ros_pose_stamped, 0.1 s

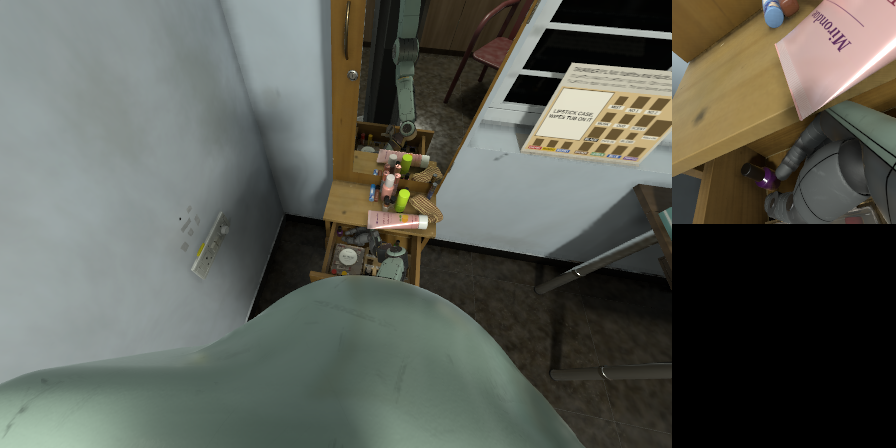R 610 99 39, -2 89 -45, 90 -18 -39, 7, tips 20 37 149, 21 75 150, 8 52 90, -14 48 80. Base. Camera 96 17 1005, 50 13 -86, 25 -97 0
pose: {position: {x: 0.6099, y: 0.0991, z: 0.0389}, orientation: {x: -0.717, y: -0.459, z: -0.275, w: 0.447}}
gripper: {position: 0.0070}
thumb: {thumb_x: 0.0195, thumb_y: 0.0375, thumb_z: 0.1488}
index: {index_x: 0.0211, index_y: 0.0748, index_z: 0.1505}
middle: {middle_x: 0.0077, middle_y: 0.0523, middle_z: 0.0899}
ring: {ring_x: -0.0137, ring_y: 0.0480, ring_z: 0.0798}
base: {forward: 0.0000, left: 0.0000, turn_left: 0.000}

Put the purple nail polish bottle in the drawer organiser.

pose: {position: {x: 0.6181, y: 0.1023, z: 0.0461}, orientation: {x: -0.698, y: -0.451, z: -0.338, w: 0.441}}
gripper: {position: 0.0077}
thumb: {thumb_x: 0.0194, thumb_y: 0.0375, thumb_z: 0.1493}
index: {index_x: 0.0210, index_y: 0.0757, index_z: 0.1505}
middle: {middle_x: 0.0074, middle_y: 0.0522, middle_z: 0.0892}
ring: {ring_x: -0.0137, ring_y: 0.0480, ring_z: 0.0799}
